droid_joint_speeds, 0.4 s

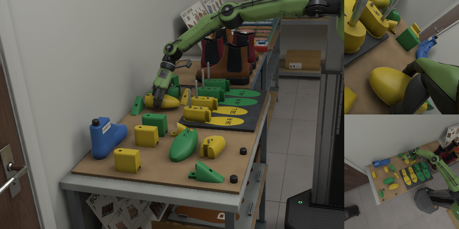R joints -50 81 37 41 72, 215 -783 44, 0 -25 -97, 100 -1 0, 67, tips 16 6 125, 23 88 125, 5 89 125, -10 42 57. Torso joints 741. Base. Camera 1830 -198 746, -87 -29 -41, -29 96 -7

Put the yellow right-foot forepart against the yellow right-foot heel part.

[0.00, 0.01, -0.02, 0.02, 0.01, 0.46, -0.005, -0.004, 0.002, 0.001, 0.003, 0.002, 0.002, 0.004, 0.002, 0.000, 0.002, -0.001, 0.044, 0.000, 0.000, 0.000]
